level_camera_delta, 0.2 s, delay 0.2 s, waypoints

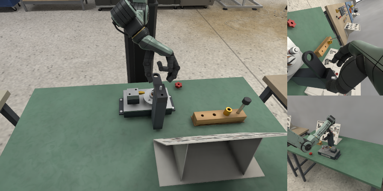R 71 419 484, 6 88 -47, 99 0 12, 56, tips 19 19 149, 31 94 150, 8 94 150, -13 49 80. Base. Camera 677, 1 73 68, 100 -2 0

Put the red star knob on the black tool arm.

R501498503499500501501t500500501i500500499m500500500r500500499 B500500500
